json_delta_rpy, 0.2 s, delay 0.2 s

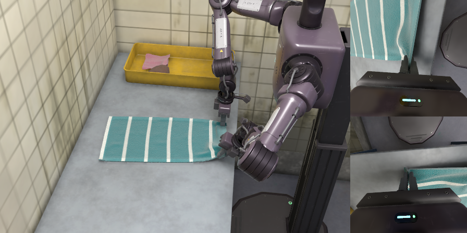R 309 -92 27, 2 0 -100, 0 100 0, 4. L 304 114 33, 49 -24 -84, -86 0 -50, 3. Base. Camera 309 1381 1266, 11 -76 -64, -99 -14 0

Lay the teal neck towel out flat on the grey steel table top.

{"right": {"grip": 0.40}, "left": {"position": {"x": -0.3, "y": -0.2, "z": -0.4}, "grip": 0.14}}
